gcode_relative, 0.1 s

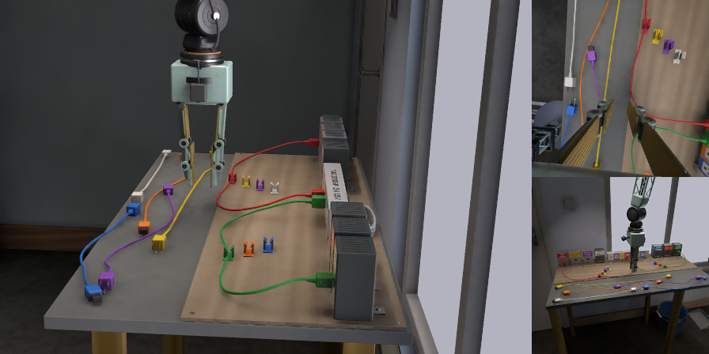R 525 439 884, 1 2 -100, 100 -2 1, 36. Base. Camera 729 -1161 1330, -4 96 -27, 100 5 3

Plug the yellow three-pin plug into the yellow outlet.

G91 G1 X-4.9 Y-23.0 Z0.1 A0.0 B-0.1 C0.3 S36.1
